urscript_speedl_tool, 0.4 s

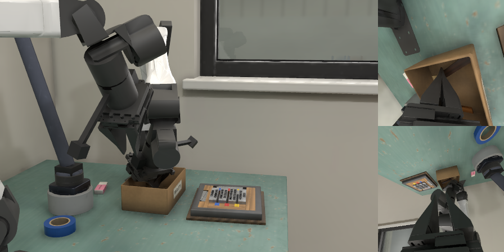R -109 196 726, 18 77 61, -96 -1 29, 22. L -83 362 985, -31 90 30, 57 44 -69, 0. Camera 379, 0 21 98, 100 0 0

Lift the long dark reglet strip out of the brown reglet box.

speedl(in_tool([0.000, 0.000, 0.000, 0.00, 0.00, 0.00]), a=5) # right
rq_move(181) # right
speedl(in_tool([-0.016, 0.015, -0.013, -0.02, 0.05, 0.10]), a=5) # left
rq_move(255) # left
